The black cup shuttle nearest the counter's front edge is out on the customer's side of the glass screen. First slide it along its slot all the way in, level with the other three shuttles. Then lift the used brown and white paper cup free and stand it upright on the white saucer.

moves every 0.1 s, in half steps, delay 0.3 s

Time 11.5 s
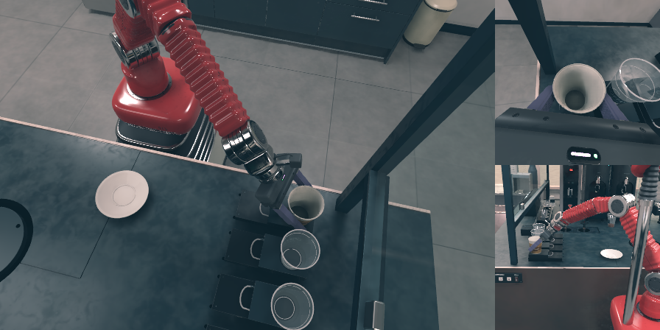C561 R548679314562572469455500411084

R502486501500500500497
R502462501
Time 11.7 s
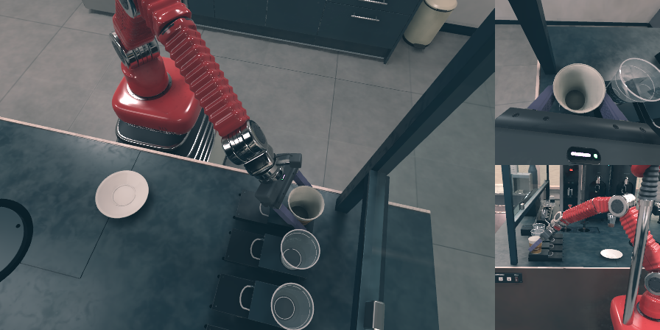C561 R548679314562572469455500411082

R494440501
R483430503500502500497
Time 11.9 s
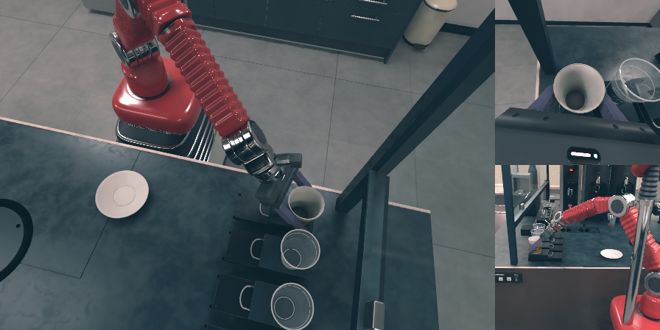C561 R548678314562572469455500411080

R458438504500506500500
R425462508500508500500
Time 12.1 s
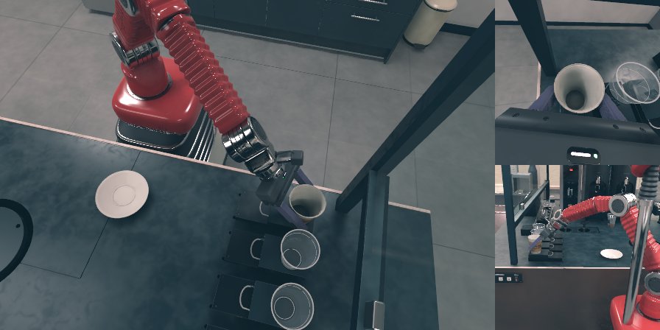C561 R548673314562572469455500411080

R400484509500510500497
R390496512500512500500
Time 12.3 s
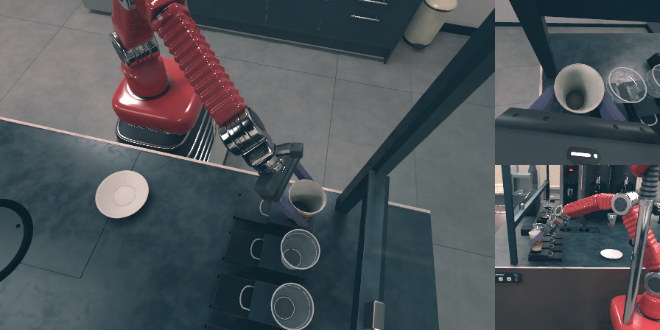C561 R542666315561572467453500412078

R387502512502514501500
R386504511502514501500
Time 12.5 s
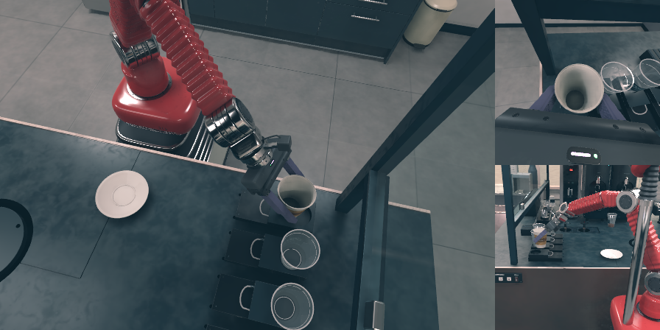C561 R534665315561572466451500413078

R385506513502514501497
R385504513500514503500
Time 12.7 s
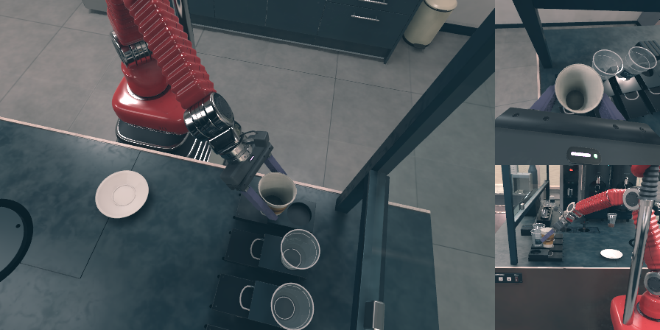C561 R523665316559572463446500416077

R386504511500514503500
R386504511499514502500
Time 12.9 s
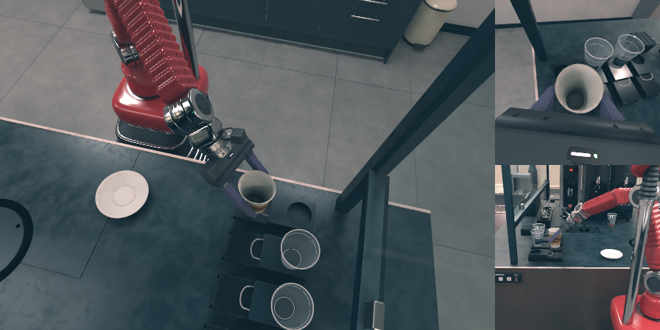C561 R508666318557572460441501419076

R386506511500514500500
R386504511502512501497
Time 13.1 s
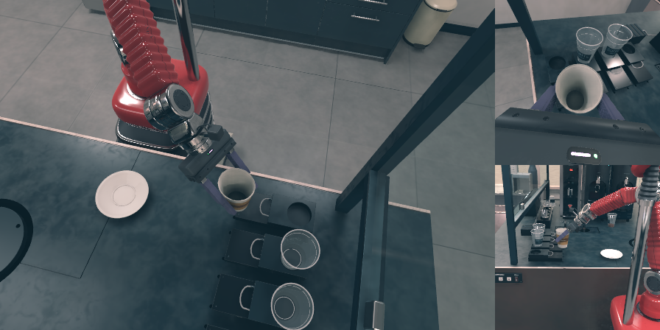C561 R499666319555572457438500421075

R386504511502512501500
R385504513500514503500
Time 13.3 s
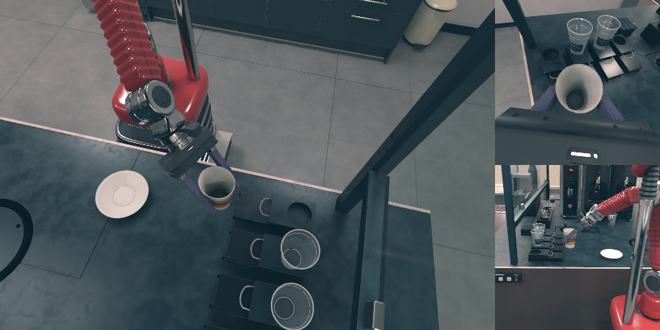C561 R487667320553571454435500424075

R385506513500514503500
R386504511502514501500
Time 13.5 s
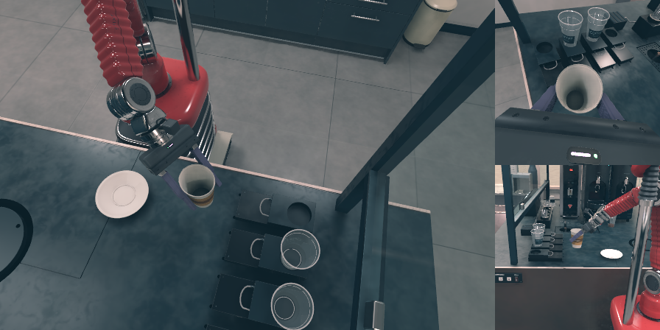C561 R475667321551572453432500427074

R386504511502514501500
R386504511500514503500
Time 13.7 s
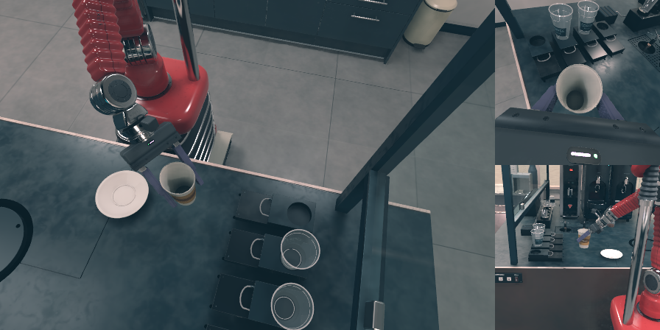C561 R463668322548572450428500430074

R389508511500514503500
R393514508500512500500
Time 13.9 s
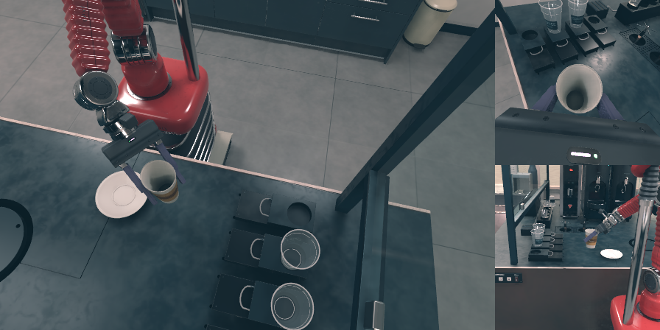C561 R451668323546572448425501434074

R404522510500510500500
R420530508500508503500
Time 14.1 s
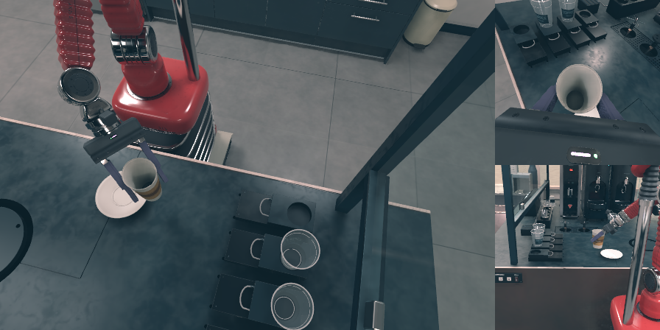C561 R437670325543572445421500438074

R441536507
R459534502
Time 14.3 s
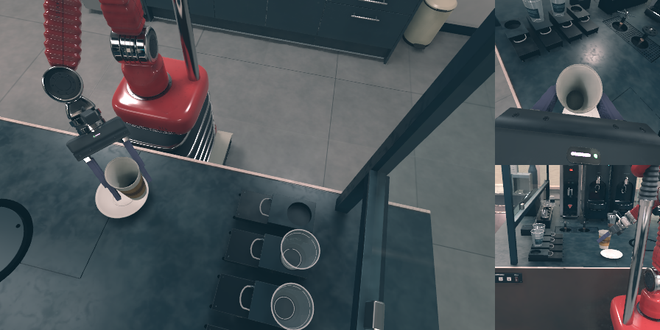C561 R429671325542572444420500440074

R476524502500502500500
hold
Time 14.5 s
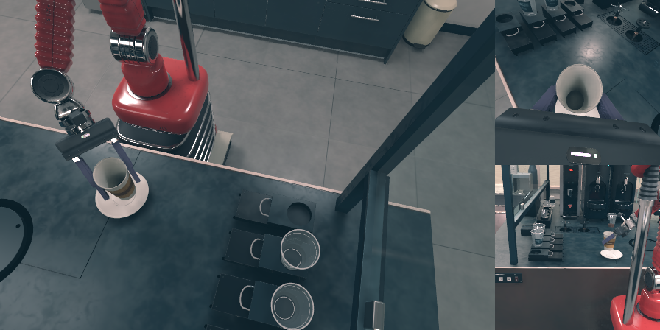C561 R423675326540572444419500442074

hold
hold
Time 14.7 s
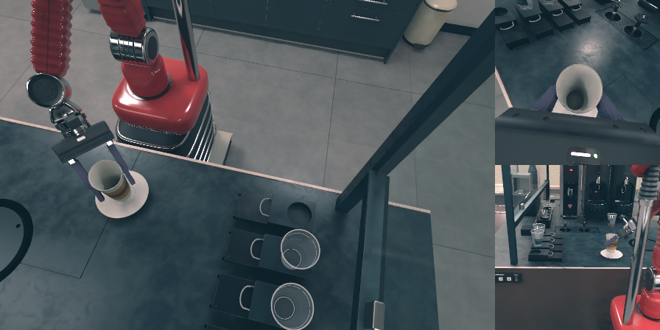C561 R420679326540572443418500442074

R500510500
R500522500
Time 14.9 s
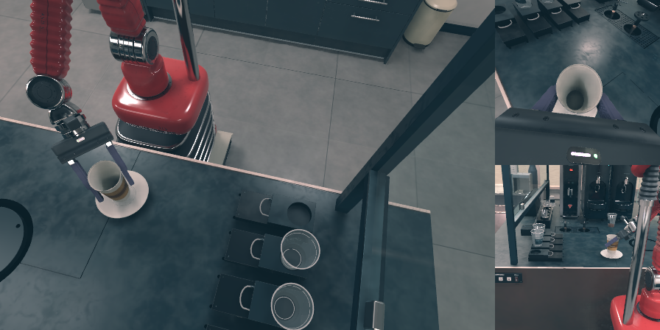C561 R420679326540572443418500442074

R500526503
R500522503
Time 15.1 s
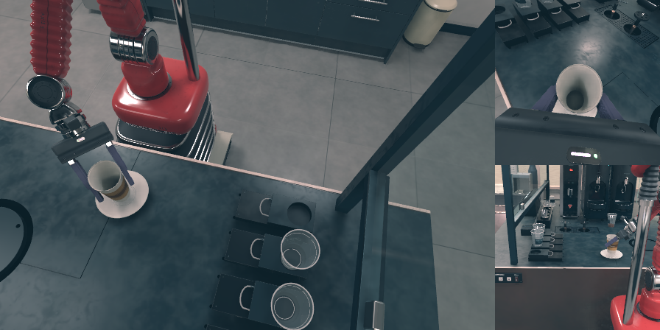C561 R420679326540572443418500442074

R499518502
R500512500
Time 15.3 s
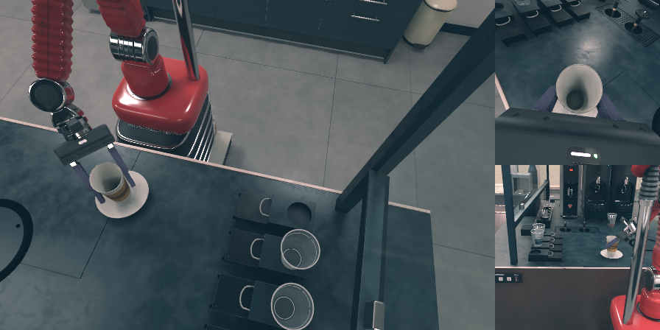C561 R420682326540572443418500442074

R500506500
hold
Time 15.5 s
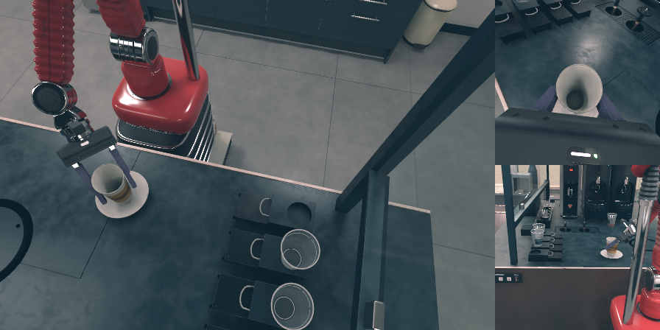C561 R420685326540572443418500442074

hold
hold
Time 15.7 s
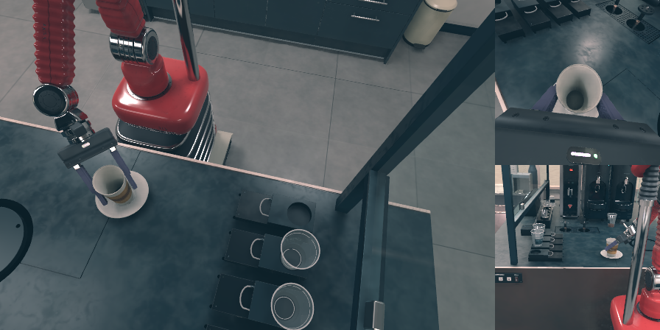C561 R420685326540572443418500442074

R500500500500500500534
hold
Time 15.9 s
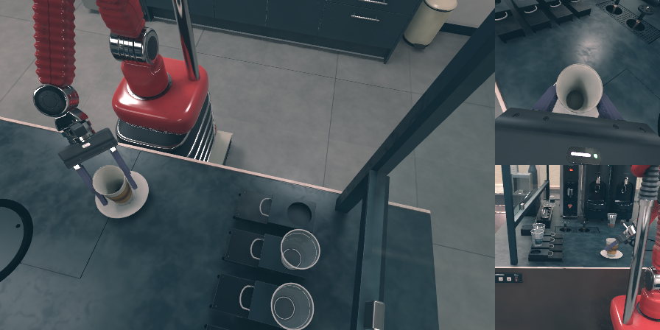C561 R420685326540572443418500442074

hold
hold
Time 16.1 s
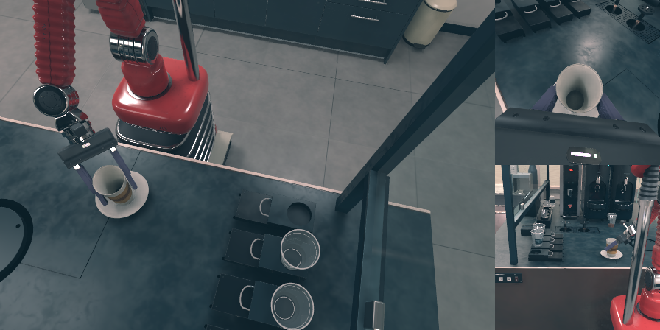C561 R420685326540572443418500442074

hold
hold
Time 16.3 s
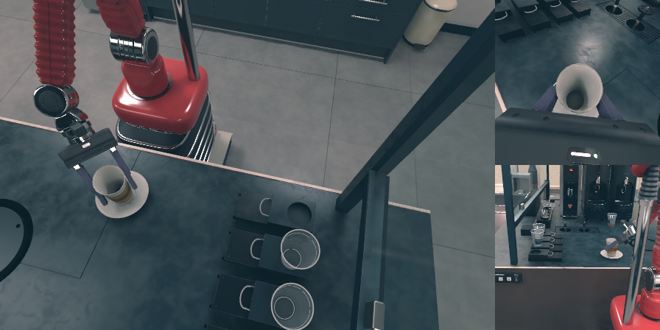C561 R420686326540572443418500442078

hold
hold
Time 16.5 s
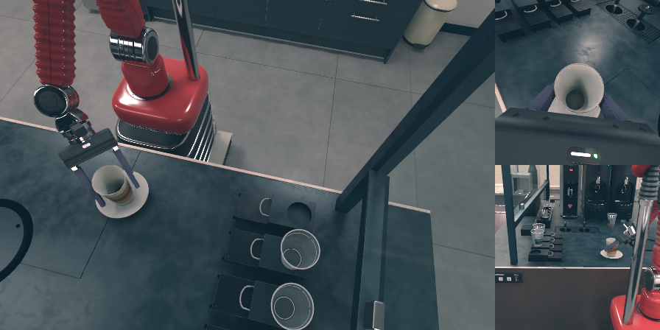C561 R420686326540572443418500442101

R496492509500500500520
R485486524
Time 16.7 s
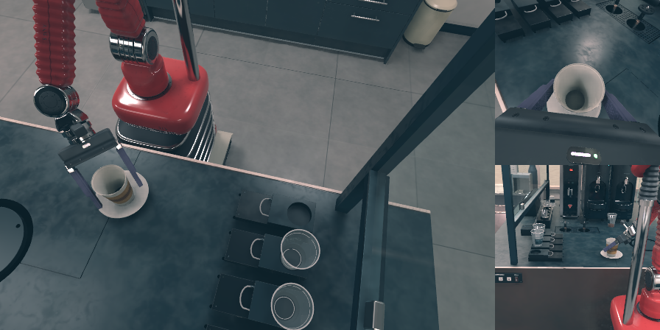C561 R420686326540572443418500442108

R473472540
R461460553
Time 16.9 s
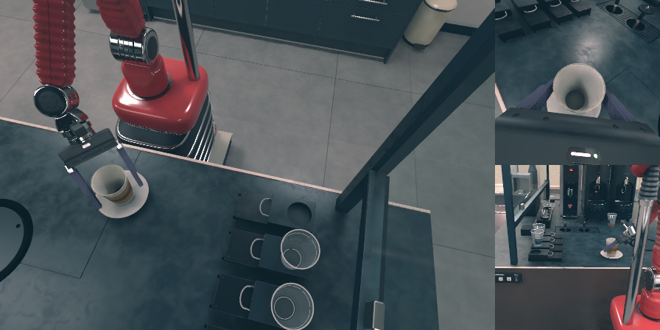C561 R419685328540572443418500442108

R459446559
R463434555
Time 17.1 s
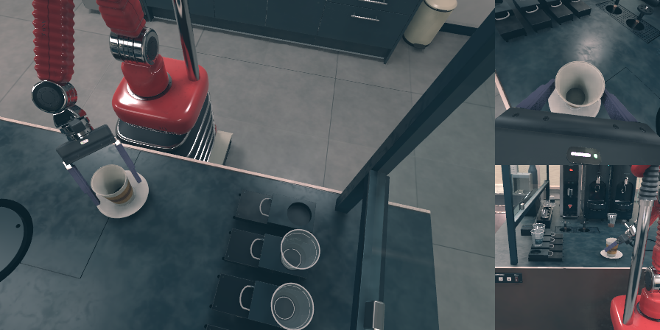C561 R416682332540572443418500442114

R469428546
R472432539
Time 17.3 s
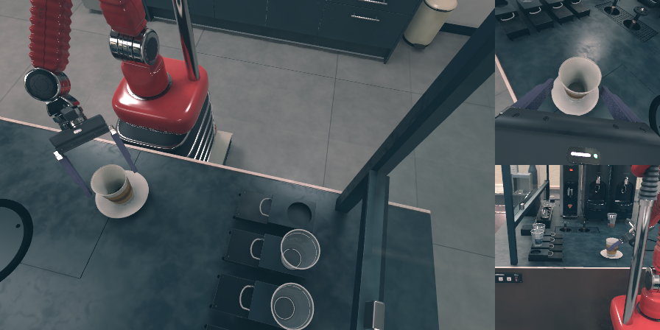C561 R412676338540572443418500442128

R478444531
R485460521
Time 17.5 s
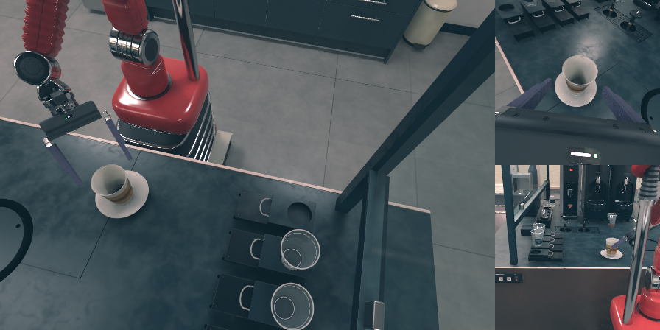C561 R409671342540572443418500442128

R492474511
R496488505
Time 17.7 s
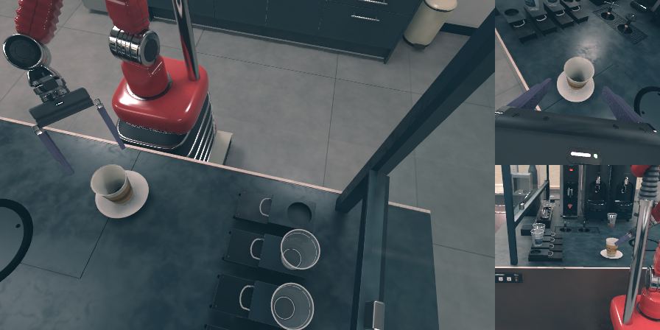C561 R406664346540572443418500442128

hold
hold
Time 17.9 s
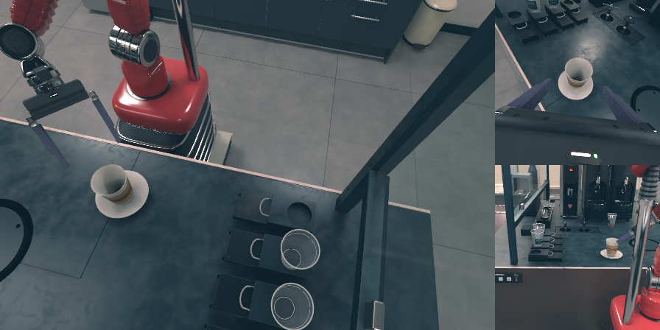C561 R406662347540572443418500442128

hold
hold
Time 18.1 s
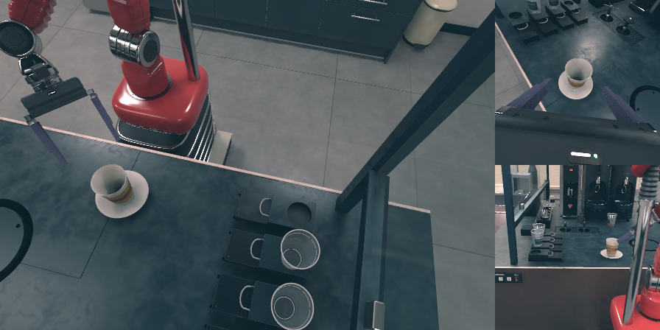C561 R405662347540572443418500442128

hold
hold
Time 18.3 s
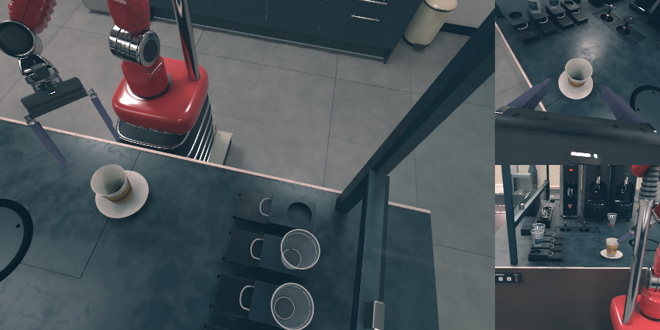C561 R405662347540572443418500442128

hold
hold
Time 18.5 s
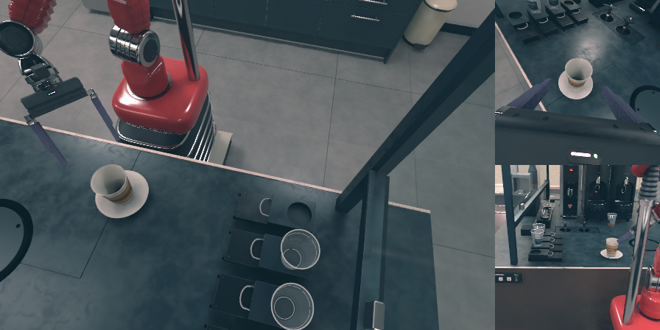C561 R405662347540572443418500442128

hold
hold
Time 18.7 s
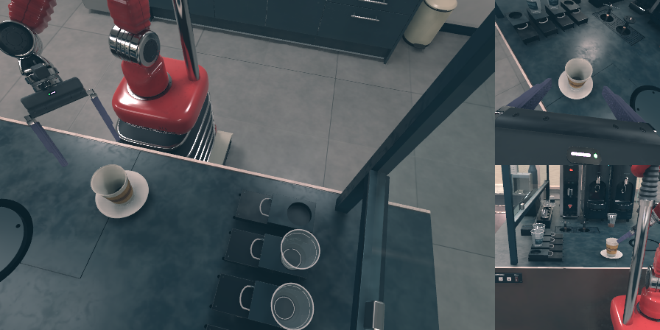C561 R405662347540572443418500442128

done
